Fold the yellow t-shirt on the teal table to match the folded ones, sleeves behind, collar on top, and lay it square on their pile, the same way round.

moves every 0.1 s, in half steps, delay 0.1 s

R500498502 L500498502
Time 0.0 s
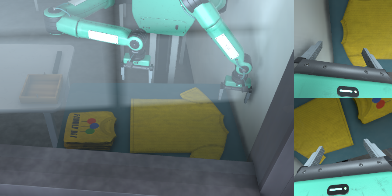C544 R499732525500600500401500516110e412676558 L613759524499600500401499515110e553635539

E491499
R502498502 E469496
L502500502 E437493
E404489
E375485
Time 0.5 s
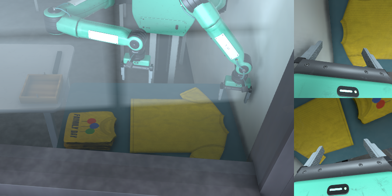C544 R499731525500600500401500516110e412676558 L613759524499600500401499515110e553635539

E356483
E350482
E357483
E376485
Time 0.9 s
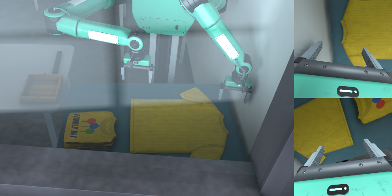C544 R499732525500600500401500516110e412676558 L613759524499600500401499515110e553635539

E406489
E443493
hold
hold
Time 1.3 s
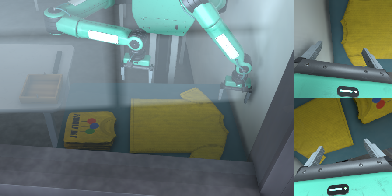C544 R499732525500600500401500516110e412676558 L613759524499600500401499515110e553635539

hold
hold
hold
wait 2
Le520486498
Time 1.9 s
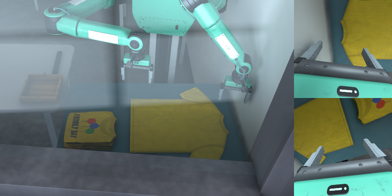C544 R499732525500600500401500516110e412676558 L613759524499600500401499515110e553635539

Le540470498
Le545466498
hold
hold
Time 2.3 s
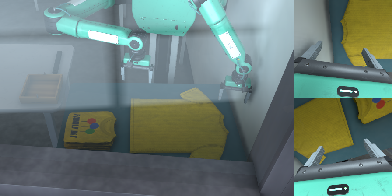C544 R499731525500600500401500516110e412676558 L613759524499600500401499515110e560630539

hold
hold
B501495500
B503483500
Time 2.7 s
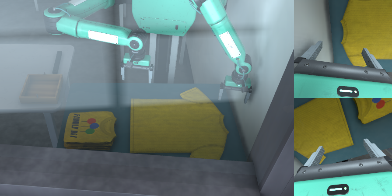C544 R499732525500600500401500516110e412676558 L613759524500600500401500515110e560629539

B505468500
B508454500
B509445500
B510440500
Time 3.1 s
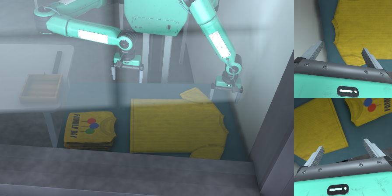C544 R485731525500600500401500516110e400676558 L599759523499600500401499515110e548629539

B510441500
B509447500
B507457500
B505470500
